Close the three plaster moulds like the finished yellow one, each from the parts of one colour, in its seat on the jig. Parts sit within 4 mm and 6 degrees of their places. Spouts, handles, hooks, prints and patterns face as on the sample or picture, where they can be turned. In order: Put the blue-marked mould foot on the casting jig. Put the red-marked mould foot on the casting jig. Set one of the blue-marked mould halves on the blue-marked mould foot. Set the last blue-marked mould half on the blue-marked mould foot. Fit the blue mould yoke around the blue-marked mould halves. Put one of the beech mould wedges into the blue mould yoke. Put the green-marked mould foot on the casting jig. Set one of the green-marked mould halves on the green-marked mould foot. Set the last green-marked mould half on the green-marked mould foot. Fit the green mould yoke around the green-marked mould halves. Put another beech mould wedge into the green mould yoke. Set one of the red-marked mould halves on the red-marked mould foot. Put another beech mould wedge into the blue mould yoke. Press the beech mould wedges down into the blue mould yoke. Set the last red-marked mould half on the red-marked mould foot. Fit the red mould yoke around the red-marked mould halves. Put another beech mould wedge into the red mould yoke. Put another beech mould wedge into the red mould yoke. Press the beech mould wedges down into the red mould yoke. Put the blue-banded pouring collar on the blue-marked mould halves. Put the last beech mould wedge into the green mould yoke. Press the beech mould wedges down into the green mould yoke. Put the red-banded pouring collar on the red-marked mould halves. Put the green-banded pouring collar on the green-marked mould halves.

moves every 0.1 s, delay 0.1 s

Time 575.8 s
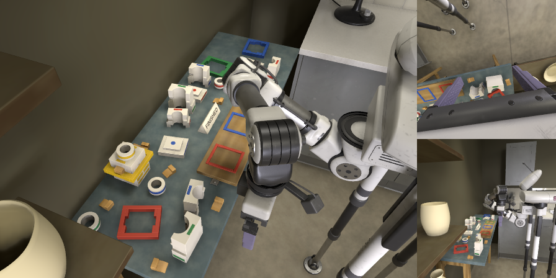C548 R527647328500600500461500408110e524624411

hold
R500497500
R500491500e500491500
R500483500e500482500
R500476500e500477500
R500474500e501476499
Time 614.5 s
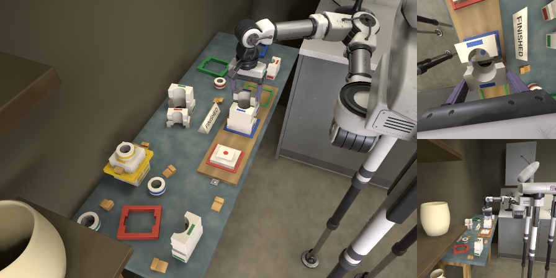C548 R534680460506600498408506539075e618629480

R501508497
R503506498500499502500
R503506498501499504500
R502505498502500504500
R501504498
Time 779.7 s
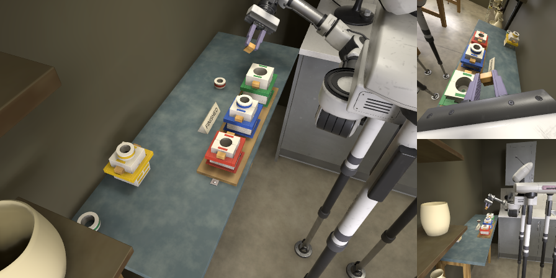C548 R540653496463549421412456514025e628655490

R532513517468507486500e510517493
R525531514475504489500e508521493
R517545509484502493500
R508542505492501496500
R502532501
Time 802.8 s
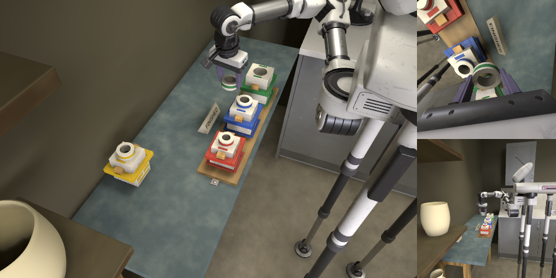C548 R522665463512599512420502560056e598614491

R543499545503515499500
R542501545502511499500
R539503542502507499500
R531508533501504499500
R520511522
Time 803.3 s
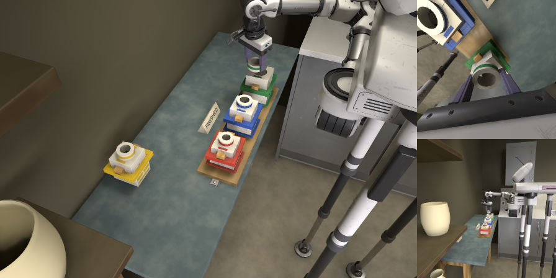C548 R545665487516598512438500578056e625619485

R509508510
R502502503
R500500500
hold
R499501499
R497505497
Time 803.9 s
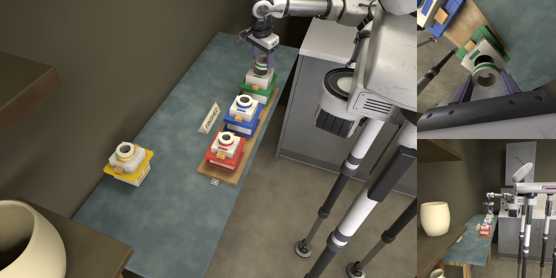C548 R551668493517598512439500579056e630622484

R496510496500501501500
R497511497
R498510498
R499508499
R500507499
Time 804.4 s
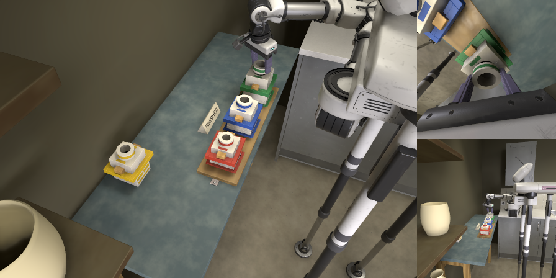C548 R549672492516598512440500580056e629624485

R500505500
hold
hold
R500502500500500500518
hold
hold
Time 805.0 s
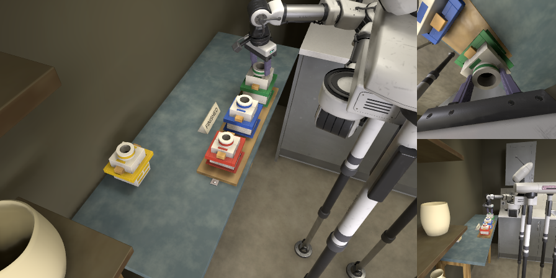C548 R549674491516598513440500580056e629625485

hold
hold
hold
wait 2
R500489500
R500476500
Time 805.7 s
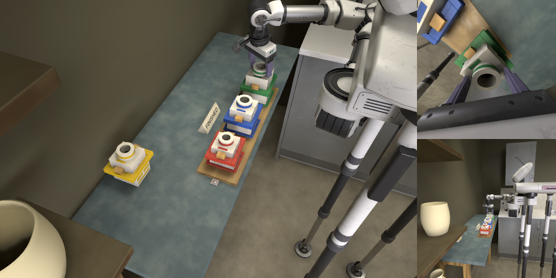C548 R549674491516598513440500580074e630625485

R500461500
R500452501
R500456501
R500467500
R500483500500500499500
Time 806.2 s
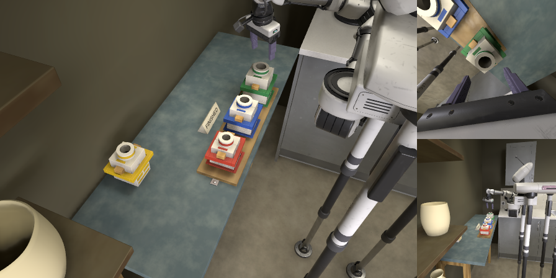C548 R549656492516598513440499580074e628616483

R500495500
hold
hold
hold
hold
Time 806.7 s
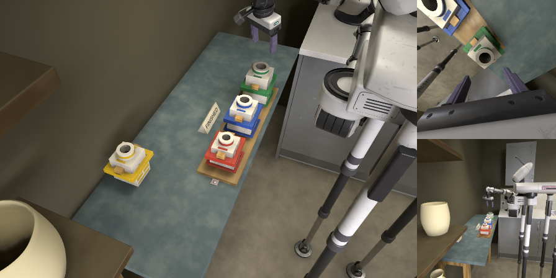C548 R549650492516598512440500580074e627614482

hold
hold
hold
hold
hold
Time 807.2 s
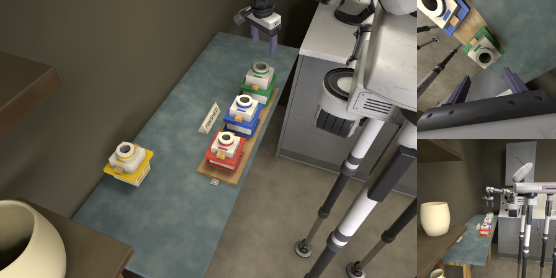C548 R549650491516598513440500580074e627614482

done
